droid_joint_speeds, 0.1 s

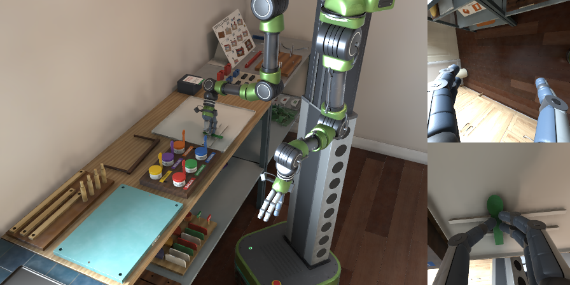R joints 65 -10 90 36 -94 76, 248 -436 30, -7 5 -100, -78 -63 2, 3, tips 0 -13 144, 12 8 145, -12 7 146. L joints 26 -17 120 5 -109 6, 385 358 178, 50 24 -83, -69 -46 -55, 126, tips 0 75 145, 12 -74 147, -12 -74 147. Torso joints 828. Base. Camera 1089 1359 1305, -36 -75 -56, -90 43 0

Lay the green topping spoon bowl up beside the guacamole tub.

[0.00, 0.00, 0.00, 0.00, 0.00, 0.00, 1.00, 0.000, 0.000, 0.000, 0.000, 0.000, 0.000, 0.000, 0.000, 0.000, 0.00, 0.00, 0.00, 0.00, 0.00, 0.00, 0.00, 0.000, 0.000, 0.000, 0.000, 0.000, 0.000, 0.000, 0.000, 0.000, 0.000, 0.000, 0.000, 0.00]
